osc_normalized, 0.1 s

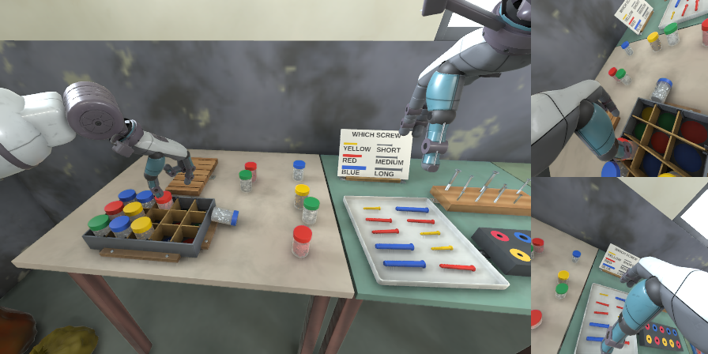R 669 -116 306, 0 0 -100, 100 0 0, 119, tips 21 -14 152, 30 130 154, 6 130 155. L 630 424 116, 0 13 -99, -93 37 5, 41, tips 22 -16 153, 21 -100 155, 8 -55 92. Camera 260 29 456, 79 27 -55, 32 -95 0

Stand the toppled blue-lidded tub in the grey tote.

[0.000, 0.001, 0.000, 0.000, 0.000, 0.000, -1.00, 0.000, 0.000, 0.000, 0.000, 0.000, 0.000, 0.000, 0.000, 0.000, 0.014, -0.089, -0.006, 0.074, -0.004, 0.077, 0.32, 0.000, 0.000, 0.000, 0.000, 0.000, 0.000, 0.000, 0.000, 0.000]
